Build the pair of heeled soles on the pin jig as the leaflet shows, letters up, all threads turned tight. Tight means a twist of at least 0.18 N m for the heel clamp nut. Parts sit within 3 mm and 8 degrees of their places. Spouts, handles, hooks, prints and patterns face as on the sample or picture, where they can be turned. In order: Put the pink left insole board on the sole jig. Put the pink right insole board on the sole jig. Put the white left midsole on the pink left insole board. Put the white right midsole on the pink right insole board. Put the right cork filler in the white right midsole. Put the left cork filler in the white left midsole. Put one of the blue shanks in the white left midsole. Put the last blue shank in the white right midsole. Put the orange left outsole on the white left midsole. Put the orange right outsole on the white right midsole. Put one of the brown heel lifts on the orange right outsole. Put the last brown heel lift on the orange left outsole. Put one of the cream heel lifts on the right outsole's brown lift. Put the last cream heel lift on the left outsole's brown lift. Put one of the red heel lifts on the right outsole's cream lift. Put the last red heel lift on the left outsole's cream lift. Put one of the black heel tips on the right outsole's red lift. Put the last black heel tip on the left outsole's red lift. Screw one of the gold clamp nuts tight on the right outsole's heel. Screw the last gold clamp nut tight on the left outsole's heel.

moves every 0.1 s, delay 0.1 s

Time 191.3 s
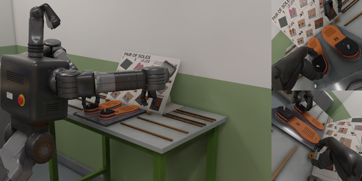C515 R517628670500600500428500569033t515522624i524571625m506571625r490540566l479539560e517573582 L441629671500600500431500427060t515492625i524416626m507416626r490457556l478459551e384562719

Lt500502500i500497500m500498500
L499498499t500503500i500497500m500497500
L499493499i500497500m500497500r500501502l500501502e500492498
L499486500t500498500i500502500m500503500r500503510l501502508
L500478504501503499500t500491500i500509500m500510500r500503510
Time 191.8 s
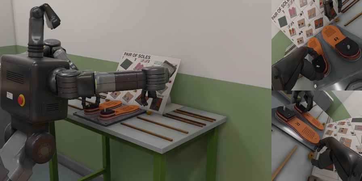C515 R517628670500600500428500569033t515522624i524571625m506571625r490540566l479539560e517573582 L441628671500600500431500427067t515495625i524412626m507412625r490458557l478459552e383560718

L501476508500507500500t500489500i500511500m500512500
L504482517500514500500t500489500i500511500m500511500l500500502
L506491524500520500500t500492500i500505500m500506500
L508498531500525500500t500497500i500504500
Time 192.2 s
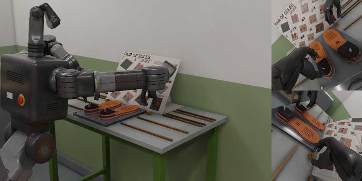C515 R517628670500600500428500569033t515522624i524571625m506571625r490540566l479539560e517573582 L442620674500600500425500434046t515484625i524423626m507424626r490460566l479461559e376557720

L509501534500527500500t500497500
L510502536500529500500t500497499i500504499m500502499e458508504
L510502536500530500500t500498500i500501500m500500499e465505502
L511501536500530499500e477505500
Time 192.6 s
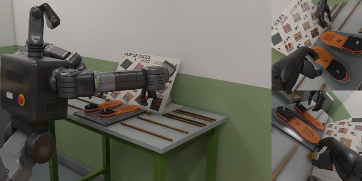C515 R517628670500600500428500569033t515522624i524571625m506571625r490540566l479539560e517573582 L446621687499600500406499465037t515480625i524427625m507427625r490460566l479461559e358560723

L511502536500529499500m500499500
L511502536501529499500
L510502536501530499500
L511501536501530499500
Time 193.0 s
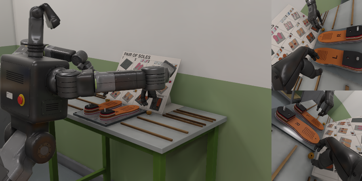C515 R517628670501600500428500569033t515522624i524571625m506571625r490540566l479539560e517573582 L450622702500600499400500505037t515479625i524427626m507427625r490460566l479461559e351562723

L511502535500530500500
L511502534500530500500
L510502533501529500500
L509505530501526499500
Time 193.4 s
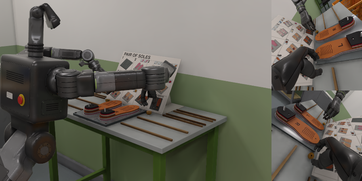C515 R517628670501600500428500569033t515522624i524571625m506571625r490540566l479539560e517573582 L456623718500600499412500548037t515479625i524428626m507427625r490460566l479461559e361571724

L507509524501521499500
L504512514500513499500e523508498
L501512506501506500500
L499507502501502500500
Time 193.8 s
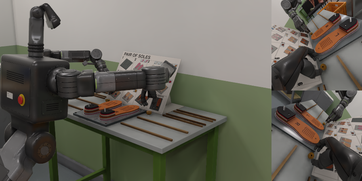C515 R517628670501600500428500569033t515522624i524571625m506571625r490540566l479539560e517573582 L458627726500600499426501568037t515479625i524428626m507427625r490460566l479461559e369575723

L499502500
hold
hold
hold
hold
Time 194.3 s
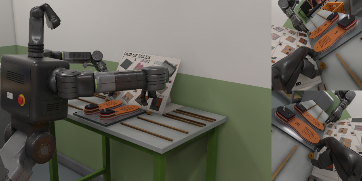C515 R517628670501600500428500569033t515522624i524571625m506571625r490540566l479539560e517573582 L458629727500600500428500569037t515479625i524428626m507427625r490460566l479461559e370575723

hold
L500498499
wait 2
L499499499
hold
R499500500t500502500i500498500m500498500 L499500499t500498500i500502500m500502501
R500506500t500504499m500499500e499501503 L499506499t500495499i500503499m500501500
R500514500500500501500t500502500m500499500e499505504 L498513500t501490498i499505499m500503499r500499498l500500498
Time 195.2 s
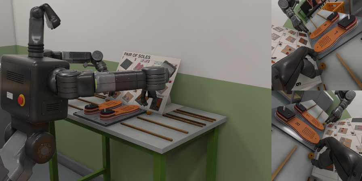C515 R517629670501600500428500569032t515523624i524570625m506570625r490540566l479539560e517573582 L459629727500600500428500569035t515478625i524428626m507428625r490460566l479461559e370575723

R500519499t500504500i500499500m500499500 L498518500t500499500i500501500m500501500r500499500l500500501
R500519499t501508498i499496499m500496499r500500498l500501498 L498519500t500503500r500500501l500500501
R500513499t500501500i500499500m500499500r499500500l500501500 L499513499
R499507499t500500501i500498500m500498500r500500501 L499507499t500499500i500502500m500502500
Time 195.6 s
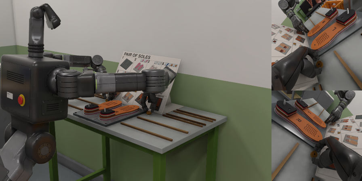C515 R517636670499600500428500569022t516530623i523567625m506568624r490540565l479539558e517576583 L458637727500600500428500569031t515476624i524430625m507429625r490460566l478461560e370579723

R499503499t499496501i500502501m500497501r500500501l500500501 L500502499t500496500i500505500m500505500
Li500505500m500505500
Rm500499500 Lt500497500i500505500m500505500
Rt500506499i500497499m500500499 Lt500501500i500505500m500505500
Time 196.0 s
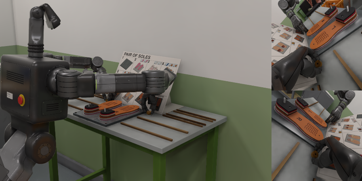C515 R517637670500600500428500569026t515526624i523569626m506565625r490540566l478539559e517577583 L458638727500600500428500569024t515473624i524434626m507433625r490460566l478461560e370580723

Rt500509499i500496499m500499499r500500497l501500498 Lt500499500i500501500m500501500
Lt500494499i499502499m500502499r500500499l500500499
Ri500497500m500497500r500500497l501500497 Lt501487497i499504498m499503498r500500497l501500497
Rt500507498i500496499m500496499r500500497 Lt501485496i499506498m499506497
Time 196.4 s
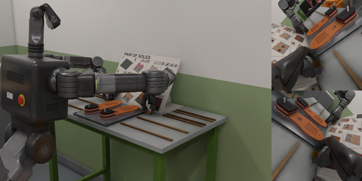C515 R517637670500600500428500569022t515529624i524567625m506566625r490540564l479539558e517577583 L458637727500600500428500569023t515473624i524436625m507435625r490460566l478461560e370580723

R499494499t501508498r500500497l500500498 L499493499r500500497
R498488499500499500500i499496499m500496498r500500497l500500498 L498485498500499500500i499507498m500507498r500500497l501500497
R494477498500497500500t501510497i499495499m500494498r500500497l500500498 L497474493500495500500t501491498i499505499m500505499r500500497
R489471495500493500500l500501498 L495470486500491500500r500500497e485481502
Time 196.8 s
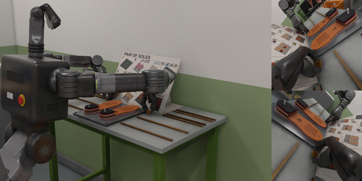C515 R517635670499600500427500569021t515529624i524566625m506566625r490540560l479540555e517576583 L458634727500600500427500568021t515472624i524436625m506435625r490460562l479461556e370579723

R479472491500487499500t500511497i499494499r500501497l500501498 L492473476500483500500t501490498i499506499m500506498r500500497l500500498
R471480487500481500500t500512497i499493499m500494498l500501498 L489482468500477500500t501488497i499507498l500500498
R463487485500475500500t501513496i499493498m500493497l500501498e499494501 L486489461500472500500t501486496m500507497r500499497l500500498
R461489483500473500500r500501499e499493503 L486490459500470500500l500499498
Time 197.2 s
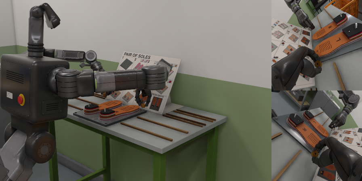C515 R508626667500600500415500553021t515530624i523566626m506565625r490541557l478541552e517572581 L455626717500600500412500548021t515472624i523437625m506435625r491460559l479461553e360571724

R460490483500473500500l500501499 L486490458499470500500
R461490483500474501500m499494498r499501499 L487490459499471500500r499499499
R461490484500474501500 L487491459499472500500e495489498
R461491483500473500500 L487491460499472500500r499499499l500499499e503496499
